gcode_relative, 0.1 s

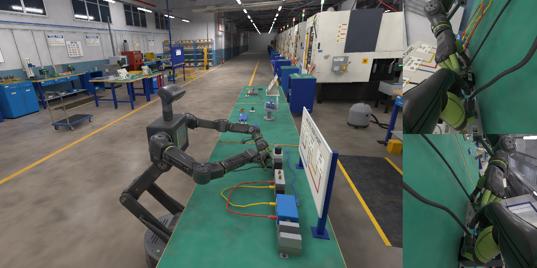R 636 -14 38, 54 21 -81, -1 97 24, 7, tips 17 30 106, 18 60 108, 6 43 74, -10 41 66, -21 39 60. L 639 83 38, 55 -21 -81, 1 97 -25, 3, tips 17 -34 106, 18 -59 108, 6 -43 74, -10 -41 65, -21 -39 59. Base. Camera 586 -1291 743, -25 90 -36, 97 25 -5

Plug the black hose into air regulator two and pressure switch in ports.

T1 G91 G1 X-0.1 Y-0.3 Z-0.6 A0.0 B0.0 C0.0 S5.4
T1 M100 (index) 0.1 -2.3 0.1
T2 G91 G1 X0.7 Y0.8 Z0.5 A0.0 B0.0 C0.0 S1.6
T2 M100 (thumb) -0.3 2.9 -0.4
T2 M100 (index) 0.3 2.5 0.1
